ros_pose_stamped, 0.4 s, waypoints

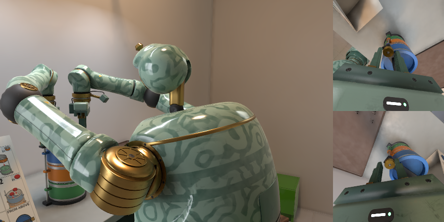R 582 -106 225, 0 0 -100, -65 76 0, 34. L 599 43 225, 0 0 -100, 63 -77 -1, 34. Base. Camera -214 641 462, 50 -86 -14, -86 -50 1
right_pose: {position: {x: 0.5821, y: -0.1056, z: 0.2250}, orientation: {x: -0.349, y: 0.937, z: -0.002, w: 0.000}}
right_gripper: {position: 0.0341}
left_pose: {position: {x: 0.5988, y: 0.0428, z: 0.2246}, orientation: {x: -0.942, y: -0.336, z: 0.001, w: 0.003}}
left_gripper: {position: 0.0341}
base: {forward: 0.0000, left: 0.0000, turn_left: 0.000}

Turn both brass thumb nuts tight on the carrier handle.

right_pose: {position: {x: 0.5818, y: -0.1064, z: 0.2249}, orientation: {x: -0.555, y: 0.832, z: -0.002, w: -0.001}}
left_pose: {position: {x: 0.5995, y: 0.0433, z: 0.2246}, orientation: {x: -0.839, y: -0.544, z: 0.002, w: 0.002}}
base: {forward: -0.0001, left: 0.0001, turn_left: 0.001}
